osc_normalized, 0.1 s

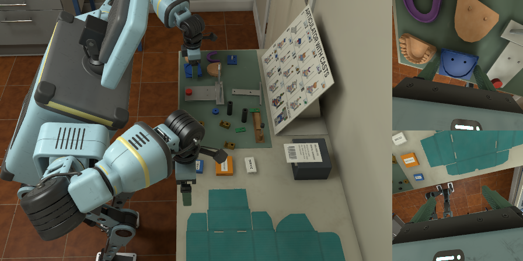R 375 -328 279, 0 0 -100, 0 -100 0, 110. L 400 363 32, 0 0 -100, 11 -99 0, 79. Base. Camera 397 -911 1206, 0 63 -78, 100 -2 -1

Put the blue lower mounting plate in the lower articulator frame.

[0.000, 0.000, 0.000, 0.000, 0.000, 0.000, -1.00, 0.024, -0.078, 0.039, 0.003, 0.003, -0.019, -0.30, 0.000, 0.000, 0.000]
